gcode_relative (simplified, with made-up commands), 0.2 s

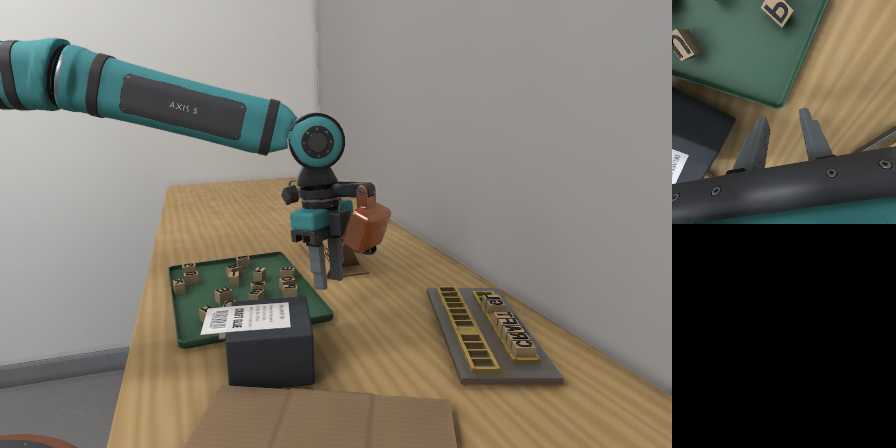R 693 -260 893, 4 -7 -100, 88 47 0, 35. Base. Camera 376 -931 1191, 43 86 -27, 89 -45 -2

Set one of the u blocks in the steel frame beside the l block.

G91 G1 X-47.1 Y24.7 Z-1.0 A-2.3 B-1.5 C11.1 S34.9
